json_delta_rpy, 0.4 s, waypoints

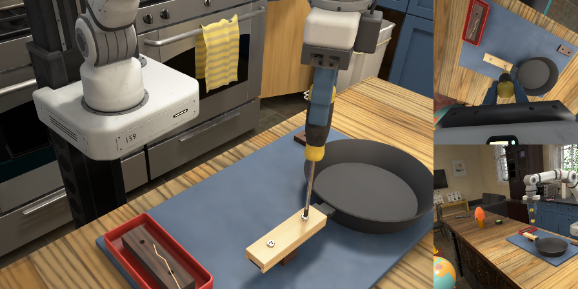R 677 -99 249, 1 -1 -100, -41 91 -1, 31. Camera 896 -503 508, -57 59 -58, 72 70 0

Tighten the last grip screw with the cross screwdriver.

{"arm": {"position": {"x": 1.7, "y": -2.4, "z": -0.2}, "rotation": {"roll": 0.0, "pitch": 0.3, "yaw": 56.2}, "grip": 0.20}}
